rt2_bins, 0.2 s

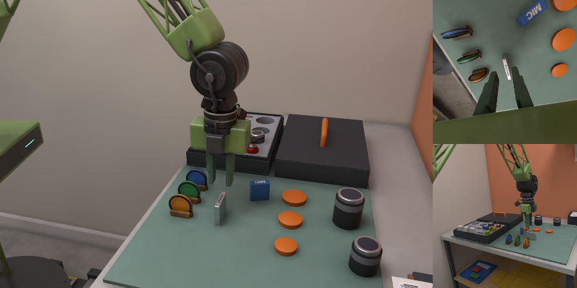R 797 -212 910, 0 1 -100, 98 -21 -1, 26. Base. Camera 834 -883 1332, -6 90 -44, 100 6 -1

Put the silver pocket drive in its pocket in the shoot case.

0 128 120 115 128 128 128 191 128 128 128
